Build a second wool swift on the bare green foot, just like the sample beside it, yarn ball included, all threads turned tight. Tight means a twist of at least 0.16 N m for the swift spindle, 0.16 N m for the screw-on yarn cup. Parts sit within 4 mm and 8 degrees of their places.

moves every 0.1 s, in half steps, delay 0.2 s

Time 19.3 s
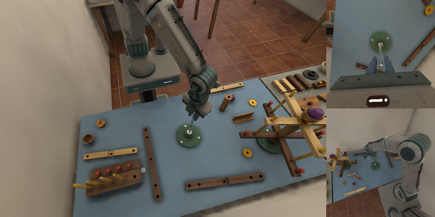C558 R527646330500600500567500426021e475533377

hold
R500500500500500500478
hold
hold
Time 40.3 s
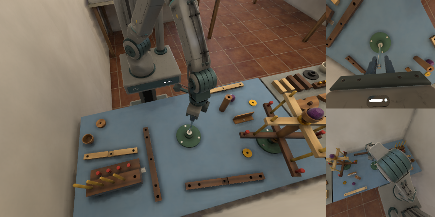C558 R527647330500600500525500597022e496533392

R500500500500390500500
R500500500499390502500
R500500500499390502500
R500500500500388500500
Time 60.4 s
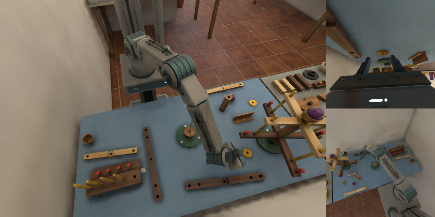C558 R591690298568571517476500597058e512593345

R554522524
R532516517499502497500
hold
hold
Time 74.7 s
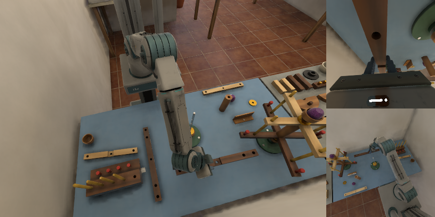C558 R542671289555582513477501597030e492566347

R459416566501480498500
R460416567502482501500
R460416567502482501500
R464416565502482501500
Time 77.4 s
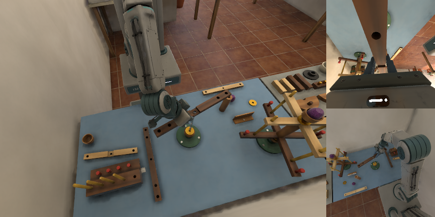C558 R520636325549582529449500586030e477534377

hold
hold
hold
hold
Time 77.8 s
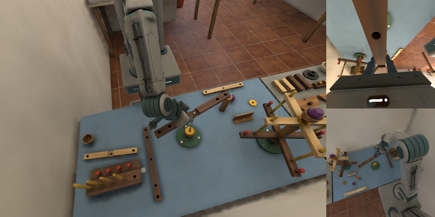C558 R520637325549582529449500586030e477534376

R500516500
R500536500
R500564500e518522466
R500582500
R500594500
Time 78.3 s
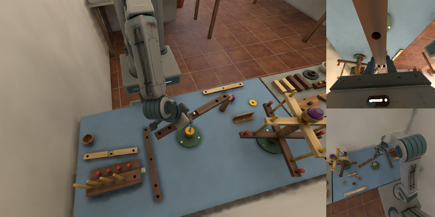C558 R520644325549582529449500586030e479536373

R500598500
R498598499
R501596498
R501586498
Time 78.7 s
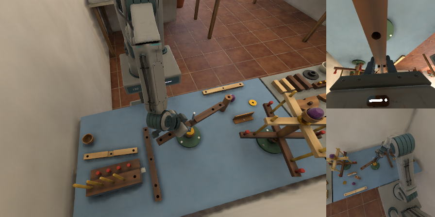C558 R520663325549582529449500586030e482545362

R499572497
R499554497
R501536498
R501518498
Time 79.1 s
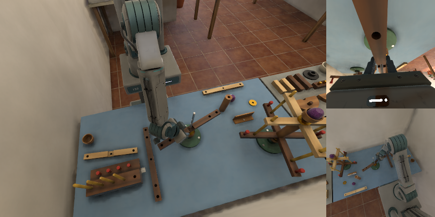C558 R520679325549582529449500586030e483554353

hold
hold
R501500498500502500510
hold
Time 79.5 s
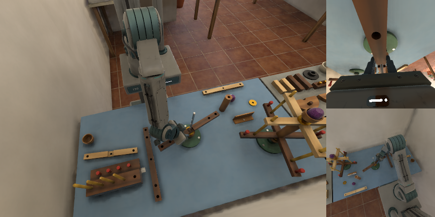C558 R520681325549582529449500586030e483556351

hold
hold
R496496499
R487482494
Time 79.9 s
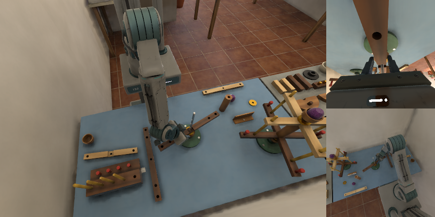C558 R521681325550582529450500586040e483556351

R477466487500496500500
R463456480499484502500
R454456475499470502500
R448464466500462500500
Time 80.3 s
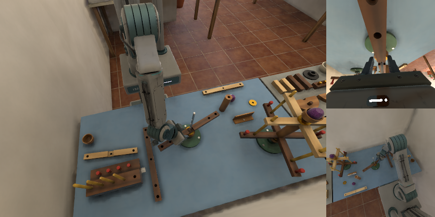C558 R516675323548582531446500584040e481553353

R445472459500458500500
R442484454502458501500
R441492451502458501497
R443500453500458500500
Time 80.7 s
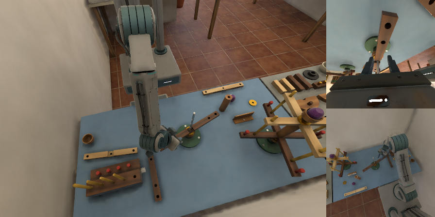C558 R506669315538582543425500566040e479556350

R445506452500458500500
R447516450500458500500
R449524450500458500500
R451532451500460500500
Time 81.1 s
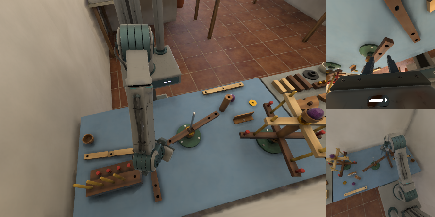C558 R494670305524582552409500541037e477566343

R452536454499460502500
R455544456499458502500
R458548458499458502500
R461556465500458500500
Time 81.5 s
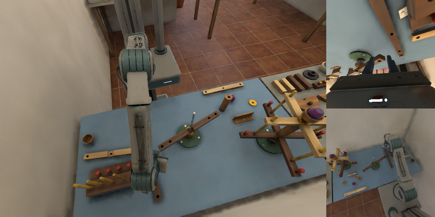C558 R484678295508582557401500514037e476580335

R465558470500460500500
R476558479500464500500
R484550487499470502500
R492530494499482502500
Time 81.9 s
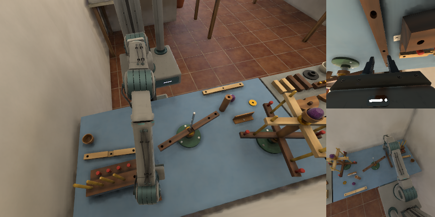C558 R478689289492582557401501486037e477595331

R497512498
hold
R500500500500500500500
hold
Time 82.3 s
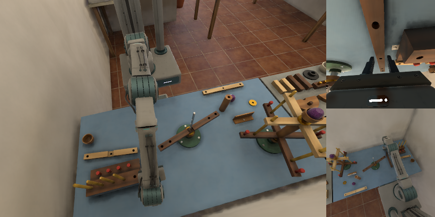C558 R476693288487582556403500478037e478598330

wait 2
R501512503
R501526506
R501536506
R502534501
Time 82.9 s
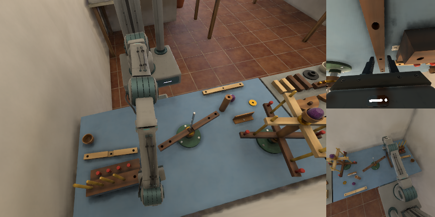C558 R476695289487582556403500478037e478598330

R500522500
hold
hold
R500500500500500500463
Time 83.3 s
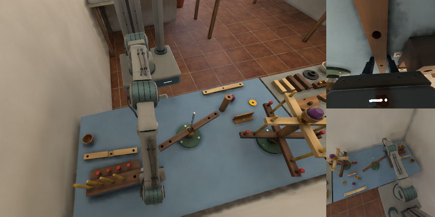C558 R477700289487582556403500478037e478603329

hold
hold
R500500500
hold
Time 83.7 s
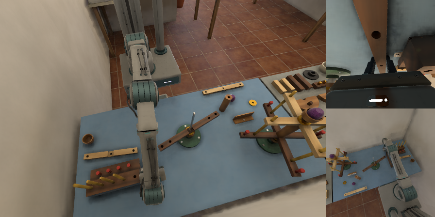C558 R477700289487582556402500478029e478603329

hold
R500480500500498500500
R499458502
R500426507500494500500
R504406515500492500500
R517394521500488500500e525408531
R531396530500488500500
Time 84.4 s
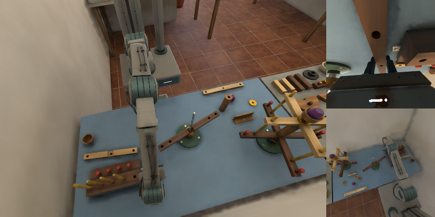C558 R477690290486582555403500475029e479591332

R549406535502488501500
R563414539502488501500
R574424540502488501500
R582430540500488500500
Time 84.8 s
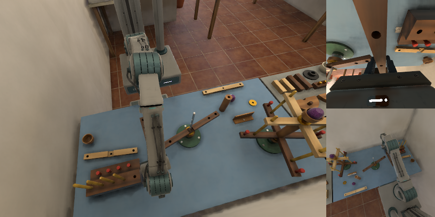C558 R484670296481582554406500467029e486574340

R583432541500488500500
R583432541503488499500
R581430541503488499500
R577430544500490500500
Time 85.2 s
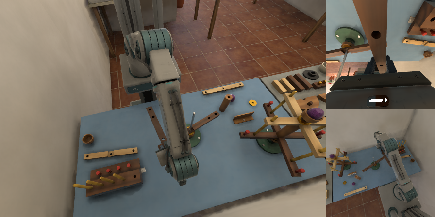C558 R498658303477582552408500460029e491566347

R573430546500490500500
R568432542500490500500
R556442535502492501500
R542452530
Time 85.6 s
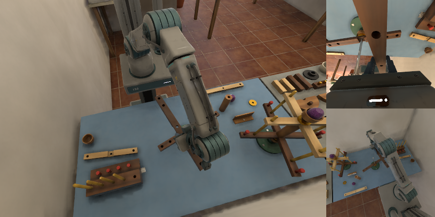C558 R514644312473582550412500453029e497558356

R531464525501498498500
R526472519
R514484512
R507494504502500501500
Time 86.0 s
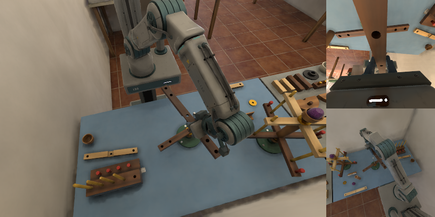C558 R524633318471582549414500449029e500553362

hold
R498500499
hold
hold
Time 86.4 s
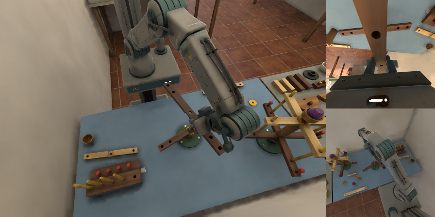C558 R525632319471582550414500449029e500553362

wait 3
R513502509
R525506517500498500500
R530514520
R523520515
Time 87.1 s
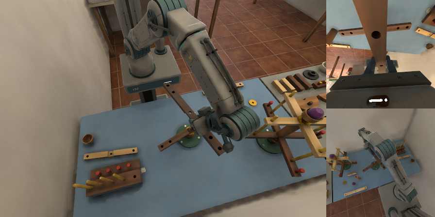C558 R527632320471582549414500449029e501554363

R512524508
R505524503
R500520500
R500516500
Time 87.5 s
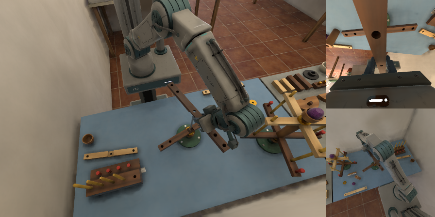C558 R531636323471582549414500449029e503555363

hold
hold
hold
R500516500
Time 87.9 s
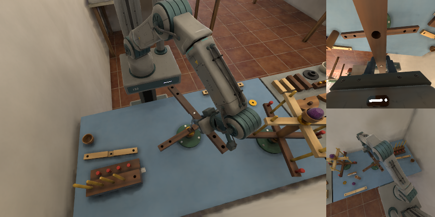C558 R531639323471582549414500449029e504556362

R500538500
R500566500
R501582498
R500594500
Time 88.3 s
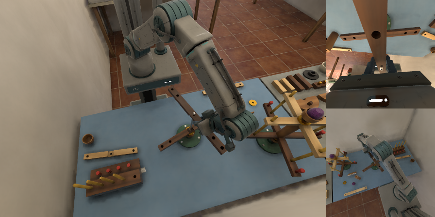C558 R531644323471582549414500449029e504557361

R500598500
R498598499
R499592497
R501572498
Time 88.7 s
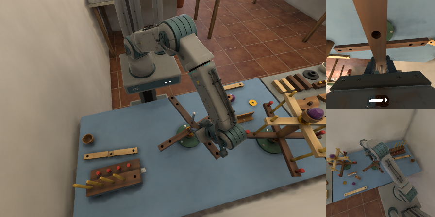C558 R531663323471582549414500449029e507565357

R501552498
R501534498
R501524498
R501512498
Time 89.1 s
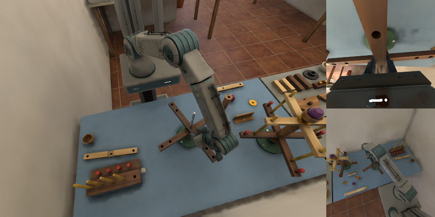C558 R531678323471582549414500449029e510575352

hold
hold
R501504498
R500508500498500499510
R500508500
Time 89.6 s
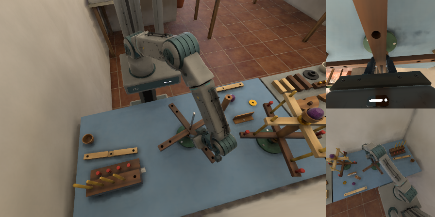C558 R531680323471582549414500449029e511576352

hold
hold
hold
hold
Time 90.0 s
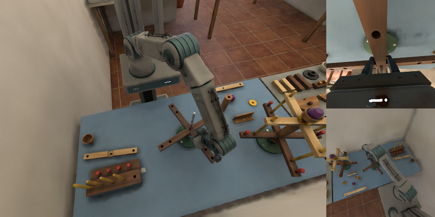C558 R531681323471582549414500449039e511576351

R504484491
R510472485
R513468487
R519474500
R531474523
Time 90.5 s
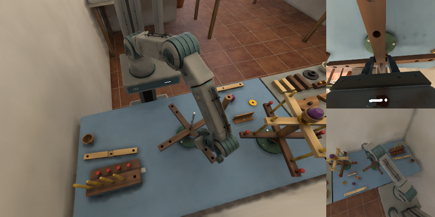C558 R532677321471582549414500449039e510576352

R543472543
R557468559493496496500
R567466569485492490512
R570466575478490486500e519426577
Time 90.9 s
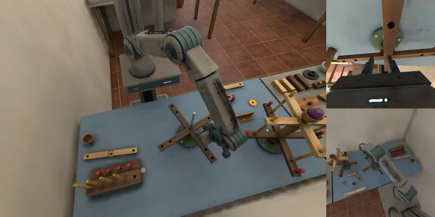C558 R539672326471582549414500449039e512573355

R571468578475490483500
R571474578475490483500
R572478576476490482500
R574484577476490482500
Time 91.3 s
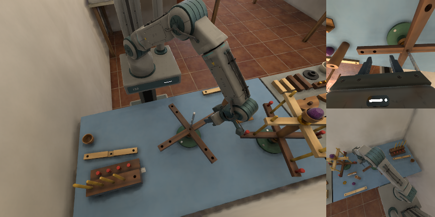C558 R553666341477591533418500443051e516560369

R575488578476488482500
R575494578478488483500
R576498574479490481500
R570502568481492482500
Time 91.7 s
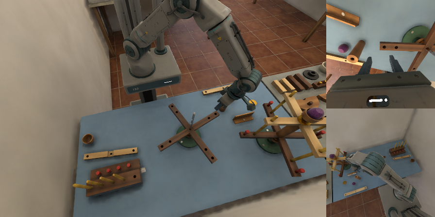C558 R570663359488598514423499436051e518549386

R561506557484492485500
R545514541489494488500
R528518526491496492500
R514514512
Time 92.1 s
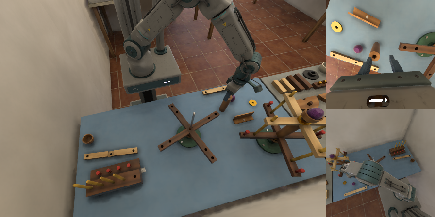C558 R582664371498600502427500432051e522548396

hold
hold
hold
hold
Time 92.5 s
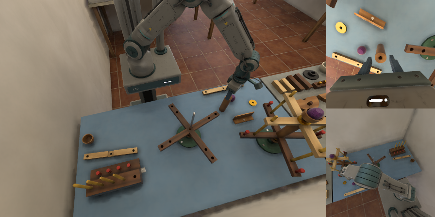C558 R584666372499600500427499431051e523548397

R499512502
R499526502
R499542502
R499546502
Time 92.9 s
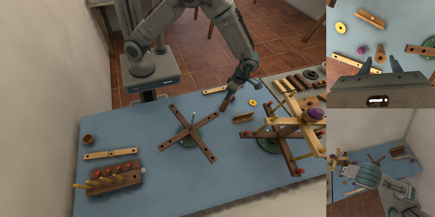C558 R584668372499600500427499431051e524549397

R497544501
R497534501499500497500
R498520499
hold
